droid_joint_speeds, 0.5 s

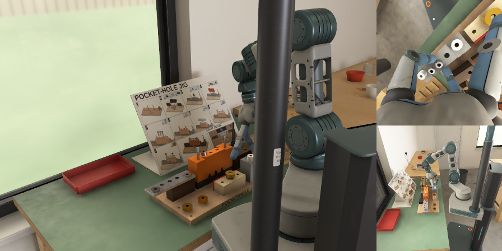R joints 42 -55 1 127 7 67 -16, 405 -83 88, -24 -10 -97, 89 37 -26, 29, tips 0 -24 157, 124 0 138, 0 24 157, -124 0 138. Torso joints 583. Base. Camera -545 454 609, 89 -27 -37, -31 -95 -4

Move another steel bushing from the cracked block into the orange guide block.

[0.00, 0.00, 0.00, 0.00, 0.00, 0.00, 0.00, 0.93, 0.000, 0.010, 0.001, 0.000, 0.000, 0.000, 0.000, -0.015, 0.000, 0.000, 0.000, 0.000, 0.000, 0.000, 0.000, 0.000]
